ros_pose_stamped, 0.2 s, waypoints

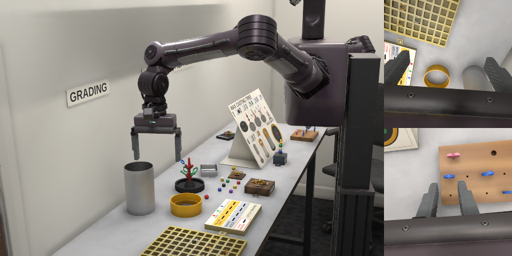R 11 -691 80, 50 -10 -86, -25 -97 -3, 28. L 484 395 273, -1 0 -100, 100 0 -1, 110. Base. Camera 134 1566 696, 20 -94 -27, -98 -20 -2
right_pose: {position: {x: 0.0112, y: -0.6905, z: 0.0803}, orientation: {x: 0.957, y: -0.124, z: 0.262, w: 0.018}}
right_gripper: {position: 0.0279}
left_pose: {position: {x: 0.4841, y: 0.3948, z: 0.2734}, orientation: {x: -0.707, y: -0.707, z: 0.001, w: 0.002}}
left_gripper: {position: 0.1100}
base: {forward: 0.0000, left: 0.0000, turn_left: 0.000}

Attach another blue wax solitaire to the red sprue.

right_pose: {position: {x: 0.0162, y: -0.6949, z: 0.0699}, orientation: {x: 0.957, y: -0.126, z: 0.259, w: 0.033}}
left_pose: {position: {x: 0.4845, y: 0.3945, z: 0.2734}, orientation: {x: -0.707, y: -0.707, z: 0.001, w: 0.002}}
base: {forward: 0.0001, left: 0.0001, turn_left: 0.000}
